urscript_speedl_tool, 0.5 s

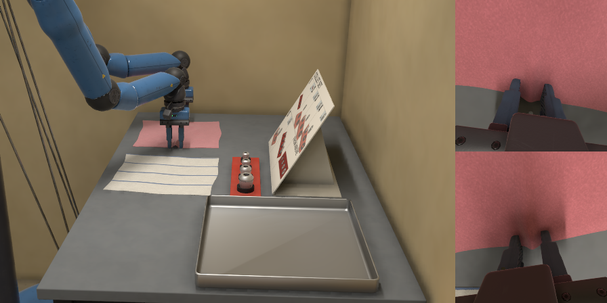R -165 697 1859, 0 100 0, 100 0 0, 27. L -166 697 2123, 0 100 1, -100 0 0, 30. Base. Camera 711, 1 36 93, 100 -1 0

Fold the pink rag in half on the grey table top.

speedl(in_tool([-0.001, 0.000, 0.000, -0.01, 0.00, 0.00]), a=5) # right
rq_move(239) # right
speedl(in_tool([-0.002, 0.001, 0.002, -0.01, 0.01, 0.00]), a=5) # left
rq_move(201) # left
set_base([0.000, 0.000, 0.000])
